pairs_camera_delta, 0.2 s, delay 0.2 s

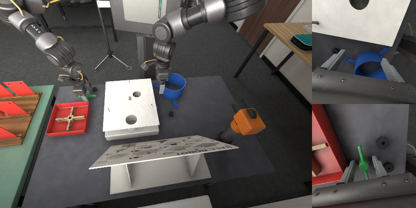R -385 -39 803, -5 58 81, -14 -81 57, 45. L 21 -105 743, -6 58 81, -11 -81 57, 98. Base. Camera 667, 5 -58 -81

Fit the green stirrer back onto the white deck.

R: position x=+0 y=+0 z=+0 | L: position x=+80 y=+16 z=+12 rotation rx=+0.2 ry=+1.1 rz=+0.8 | base forward=+0 left=+0 turn_left=+0.0
